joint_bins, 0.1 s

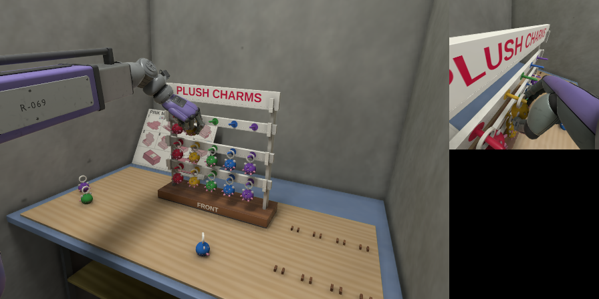R joints -10 96 96 -37 -72 104, 742 23 304, 47 13 -87, 19 -98 -4, 32, tips 15 23 122, 23 69 123, 6 70 123, -8 28 65, -17 31 56. Torso joints 695. Base. Camera 16 -500 515, 84 46 -30, 49 -87 4

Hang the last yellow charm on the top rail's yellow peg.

128 127 132 128 129 128 46 128 128 128 128 128 128 128 128 128 128 128 128 128 128 128 128 128 128 128
